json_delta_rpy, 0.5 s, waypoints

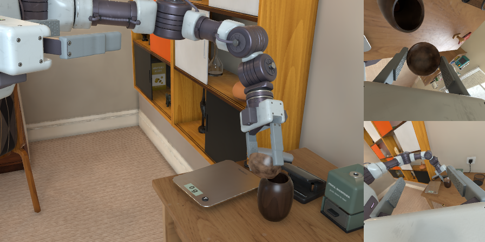R 424 -73 496, 19 98 -7, 98 -20 -6, 104. L 636 267 166, 26 -56 -79, 66 -49 57, 74. Camera 737 -490 582, -34 86 -38, 93 37 0

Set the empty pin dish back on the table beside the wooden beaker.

{"right": {"position": {"x": -0.2, "y": -0.5, "z": 0.1}, "rotation": {"roll": 0.0, "pitch": -0.1, "yaw": 0.0}}, "left": {"position": {"x": -24.2, "y": -27.3, "z": -36.6}, "rotation": {"roll": 30.5, "pitch": -6.7, "yaw": -15.7}, "grip": 0.62}}
